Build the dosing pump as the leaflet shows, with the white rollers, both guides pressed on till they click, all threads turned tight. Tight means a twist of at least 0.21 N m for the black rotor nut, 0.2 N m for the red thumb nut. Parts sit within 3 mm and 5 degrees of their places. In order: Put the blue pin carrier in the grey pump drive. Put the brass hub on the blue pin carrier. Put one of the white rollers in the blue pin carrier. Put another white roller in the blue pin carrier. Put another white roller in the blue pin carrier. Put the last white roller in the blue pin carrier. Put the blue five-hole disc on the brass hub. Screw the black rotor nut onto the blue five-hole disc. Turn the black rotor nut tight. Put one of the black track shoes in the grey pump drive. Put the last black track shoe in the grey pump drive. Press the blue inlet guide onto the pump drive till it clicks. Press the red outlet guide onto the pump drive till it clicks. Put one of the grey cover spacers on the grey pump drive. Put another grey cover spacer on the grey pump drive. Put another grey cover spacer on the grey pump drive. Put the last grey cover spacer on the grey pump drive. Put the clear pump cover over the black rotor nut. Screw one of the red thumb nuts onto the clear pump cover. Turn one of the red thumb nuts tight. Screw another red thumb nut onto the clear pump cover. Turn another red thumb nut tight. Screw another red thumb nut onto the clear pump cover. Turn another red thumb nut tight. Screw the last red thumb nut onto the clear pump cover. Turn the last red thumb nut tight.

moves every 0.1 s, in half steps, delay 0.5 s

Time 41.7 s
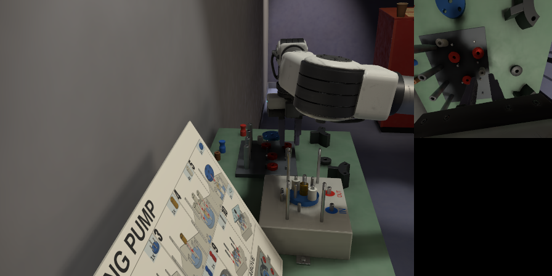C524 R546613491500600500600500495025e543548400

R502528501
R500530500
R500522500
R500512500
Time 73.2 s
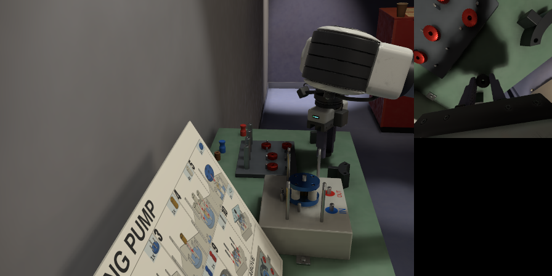C524 R567616481500600500568500574028e546537397

R468434428500464500500e532510427
R465438427500464500500e540498427
R466444422498466501500
R465460416498466501500
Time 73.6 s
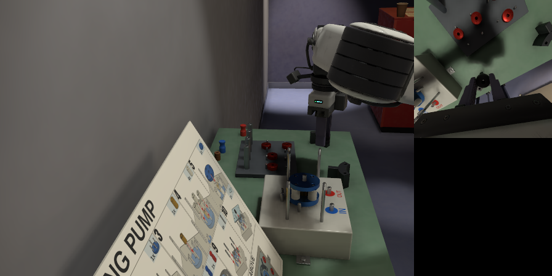C524 R561601467500600500548500588028e551534379

R461480411500466500500
R461500409500466500500
R461516411498466501500
R467532426498468499500
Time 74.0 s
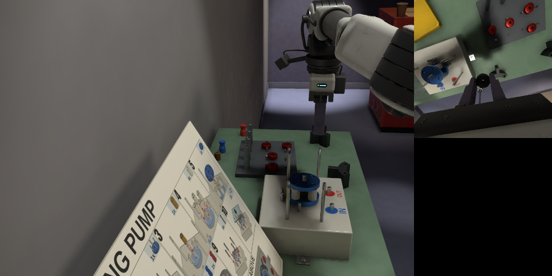C524 R554587452500600501523499597028e559533362

R476546444500472500500
R483546461500480500500
R489536474500486500500
R494520487500492500500
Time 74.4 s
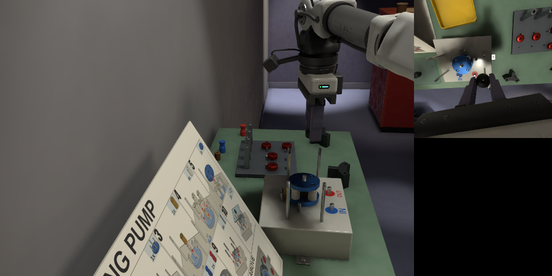C524 R546584433500600501498499600028e571533347

R498506494
hold
hold
hold
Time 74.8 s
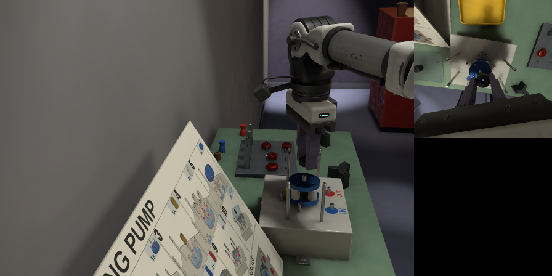C524 R541593421501600500480500598028e578537339

R498502501498498501500
R498506501
R498508501
R498508501e497512497
R500508500
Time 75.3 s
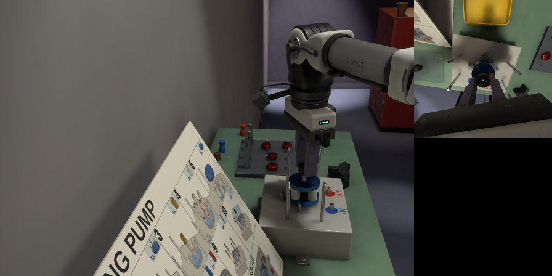C524 R541594420500600500478500597028e579538337

R500510500
R500510500
R501508502
R501506502
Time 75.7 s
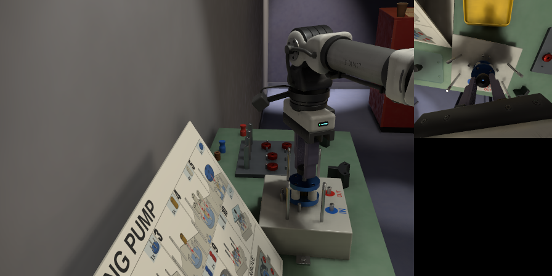C524 R540595420500600500477501597028e578538338

hold
hold
R500506500500544500500
R500506500500590500500
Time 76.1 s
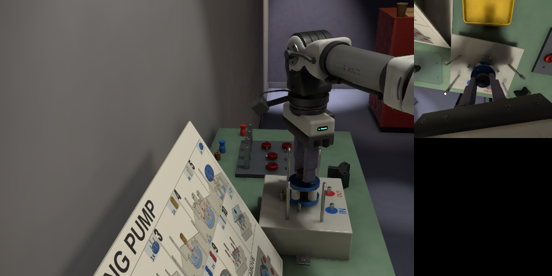C524 R540597420500600500477500597028e578539338

R500504500500608500500
R501504502500610500500
R500504500500610500500
R500504500500610500500e491540498
R500504500500610500500
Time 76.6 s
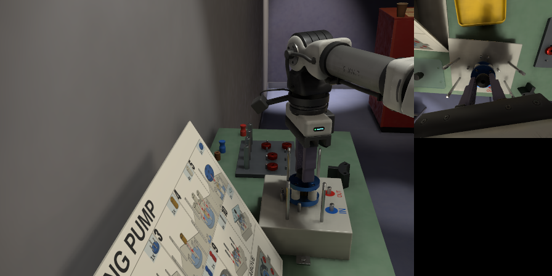C524 R540597420500600499498501600028e578540338

R500504500499610498500
R500504500499610498500e498506501
R500504500500610500500e504492499
R498504501499610498500
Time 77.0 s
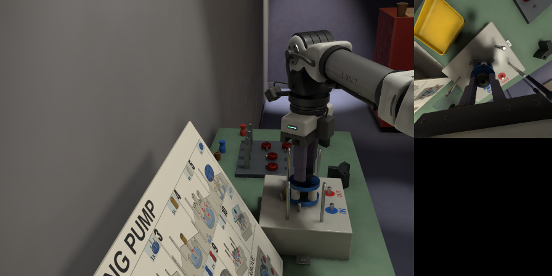C524 R540597420500600500563500578028e576547337

R498504499499610498500
R498504499500610500500e502496499
R498504501500610500500
R498504501500608500500
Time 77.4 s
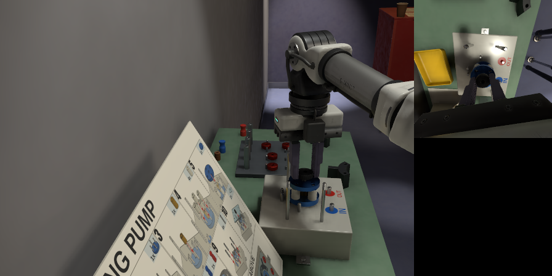C524 R540597420500600500600500499028e575552337

R498504501500610500500e499500502
R498504501498610501500e502480501
R498504501498610501500
R498504501498610501500
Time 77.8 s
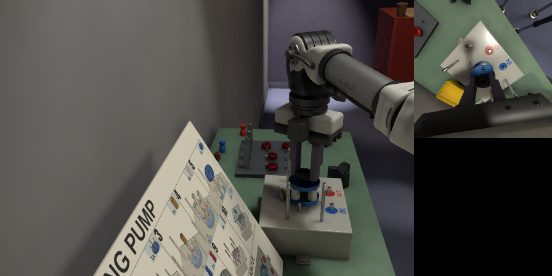C524 R541597420500600500569500428028e575552337

R498504501498610501500
R496504501498610501500
R496504501498602501510
R496502501498566501509
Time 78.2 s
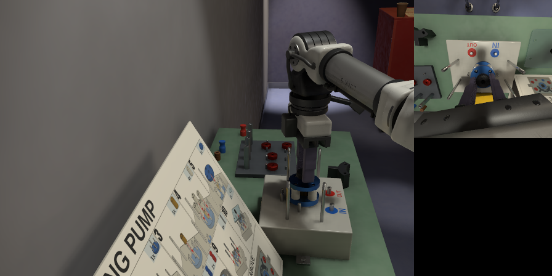C524 R541597420500600500496500400028e575551337

hold
hold
R500502500
hold
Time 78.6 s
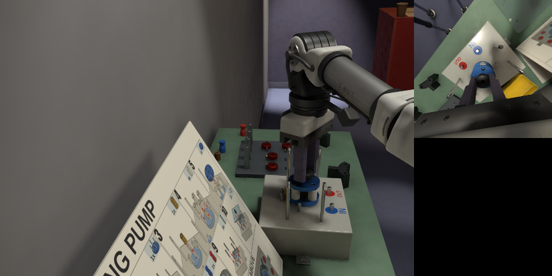C524 R541597420500600500426500433028e574556337

hold
hold
R500500500500454500500
R500500500500408500500
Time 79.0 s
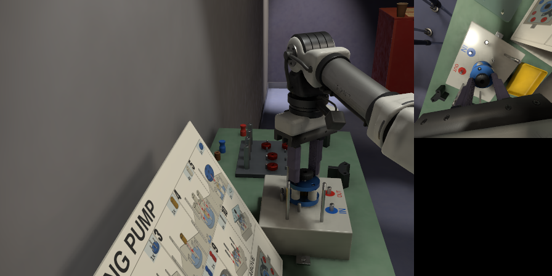C524 R540598420500600500414500448037e573558338

R500500500500388500500
R500500500500388500500
R500500500500388500500
R500500500501386502500
R500500500501386502500
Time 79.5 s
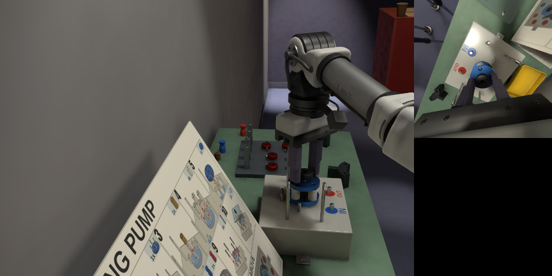C524 R540598420500600499422500438037e574557338

R500500500502388499500
R500500500502388499500
R500500500500386500500
R501500502500386500500
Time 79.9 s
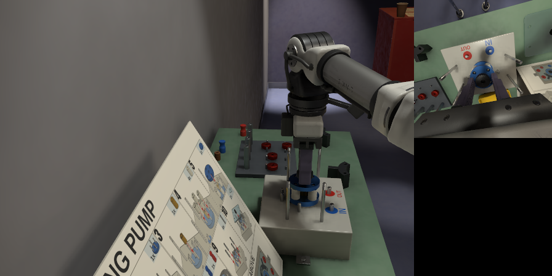C524 R540598420500600499492499400037e575551337

R502500499500388500500
R500500500501388502500
R500500500501388502500
R500500500500388500500
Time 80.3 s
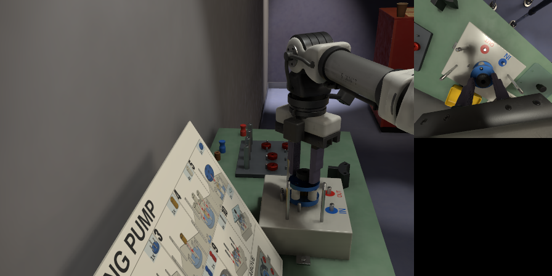C524 R540598420500600500569500428037e577545337

R500500500500386500500e502492501
R500500500500386500500
R500500500500388500500e498508499
R500500500500388500500e499502498
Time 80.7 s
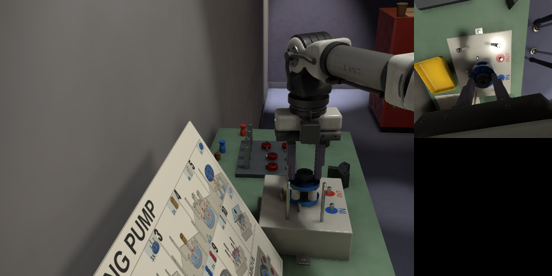C524 R540598420500600500600500503037e579537338

R501500502500386500500e498506499
R500500500498386501500e499502498
R500500500498388501500e501494502
R500500500501388502500e500502500
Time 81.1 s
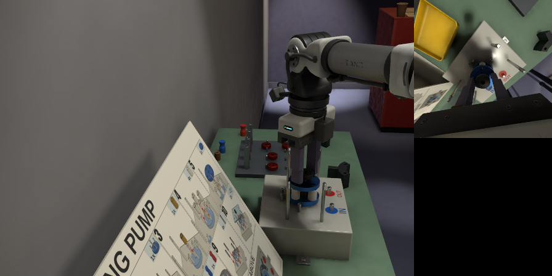C524 R540598420500600500565500576037e580532339

R500500500501386502500e504496499
R500500500500386500500e499506498
R500500500500388500500e500498500
R500500500500388500500
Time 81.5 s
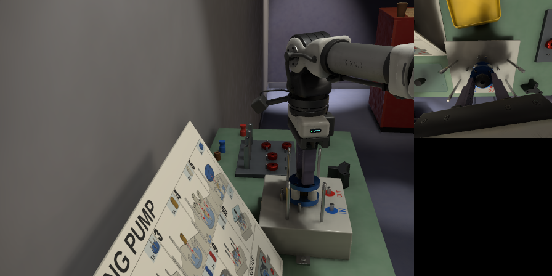C524 R540598420500600500487500599037e579534339

R502500499500394500500
R502500499500432500500
R500500500
hold
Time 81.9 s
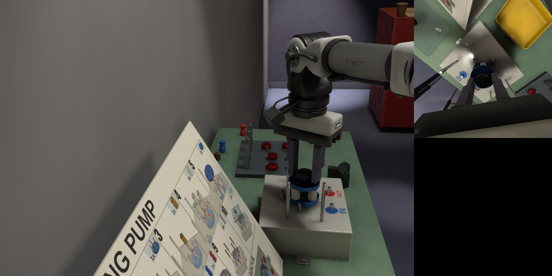C524 R540598420500600500424500565037e580533339

R500500500500500500463
hold
hold
hold
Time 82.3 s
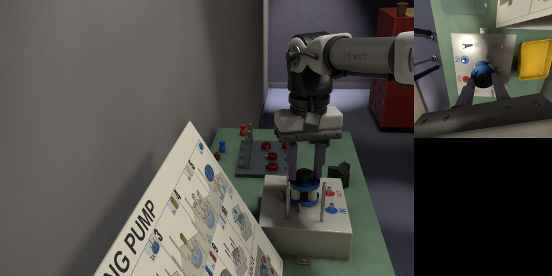C524 R540598420500600500400500490037e581528340

hold
hold
hold
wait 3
R500500500500546500500e492526494
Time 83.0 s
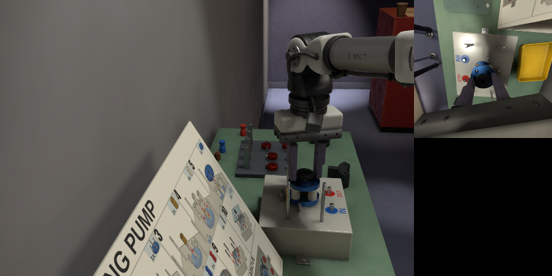C524 R540598420500600500401500489037e581527340

R500500500500594500500
R500500500500612500500
R500500500500612500500
R498500501500612500500e488542493
R498500501500614500500
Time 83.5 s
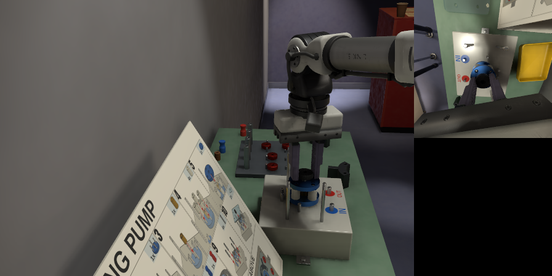C524 R540598420500600500400500492028e581527340

R498498501500614500500
R498498501500612500500
R498498501500612500500e488540501
R498498501500614500500
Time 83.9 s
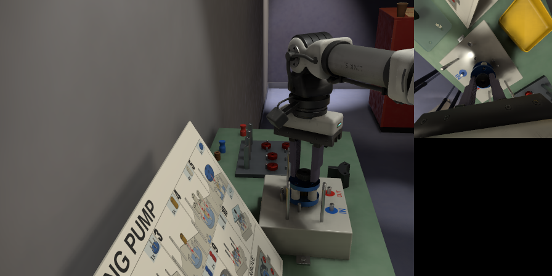C524 R540598420500600500419500559028e579536338

R498498501500614500500
R498498501498612501500
R498498501498612501500
R498498501500614500500e495504505
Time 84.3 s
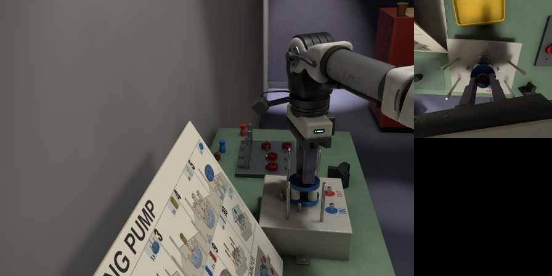C524 R541598420500600500500500600028e577544337

R498498501500614500500e501490502
R498498501500612500500
R498498501500612500500
R499498502500614500500e499492502
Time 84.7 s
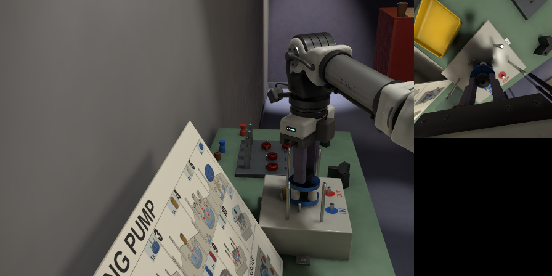C524 R541598420500600500575500567028e575551337

R499498502500614500500
R498498501500612500500
R498498501500612500500e502486501
R498498501500614500500
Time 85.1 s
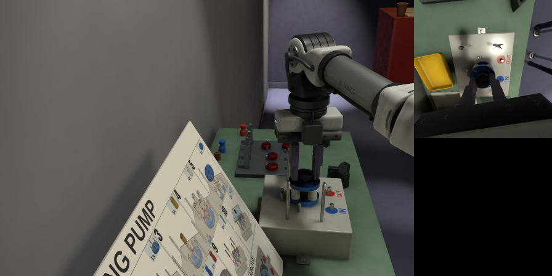C524 R540598420500600500599500490028e575552337

R498498501500614500500
R500498500500614500500e499498502
R500498500500612500500e502482501
R500498500498612501500
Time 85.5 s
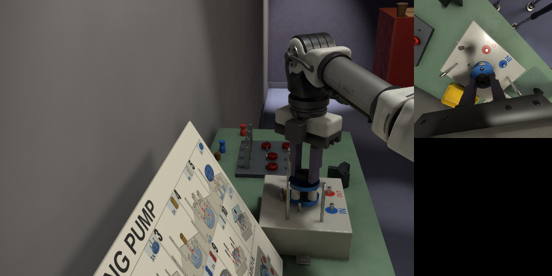C524 R540598420500600500559500419028e575554337

R500496500498614501500
R498496501500606500510
R498496501500566500508
R498496501498524501500
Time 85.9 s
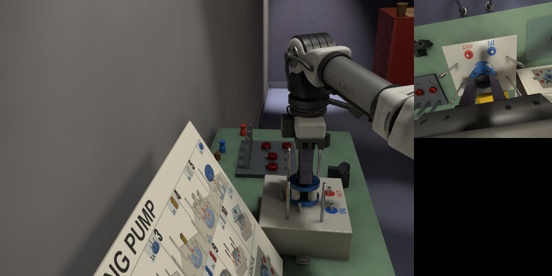C524 R540598420500600500479500402028e575553337

hold
hold
R500500500500500500500
hold
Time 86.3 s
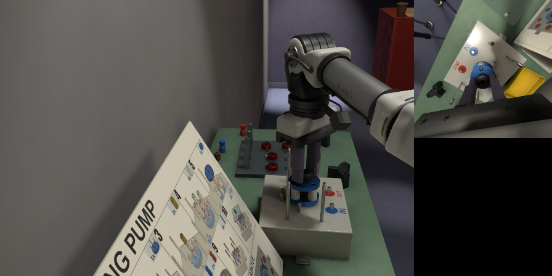C524 R540598420500600500417500445028e574556337

hold
hold
R500500500500454500500
R500500500500406500500
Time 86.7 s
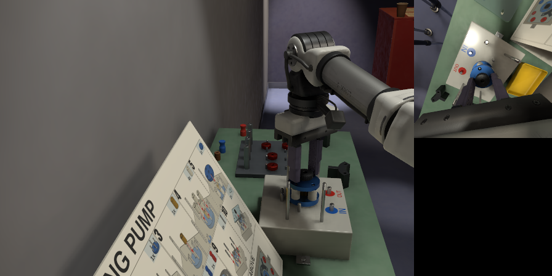C524 R540598420500600500414500449036e574556338

R502500499500388500500
R502500499500388500500
R500500500501388502500
R500500500501386502500
R500500500500386500500
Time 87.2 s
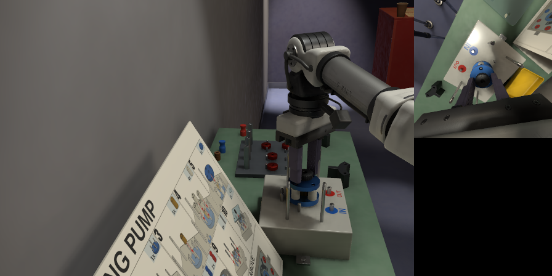C524 R540598420500600500428500431036e574555337

R500500500500388500500
R500500500500388500500e511460501
R502500499502386499500
R500498500502386499500
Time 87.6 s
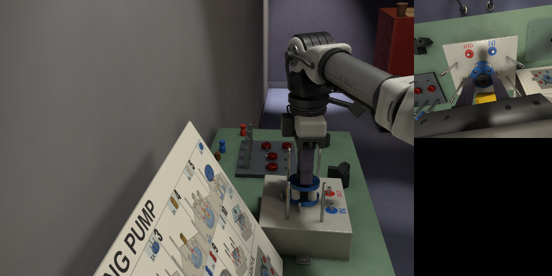C524 R540598420500600500503500400036e575549337

R500500500500388500500
R500500500500388500500
R500500500501388502500e505488503
R500500500501386502500e502496501
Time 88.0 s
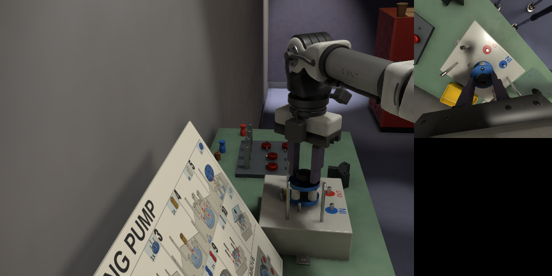C524 R540598420500600499576500435036e577541338

R500500500500386500500e498504501
R500500500500388500500e500500500
R500500500500388500500e501496502
R500500500500386500500e498504501
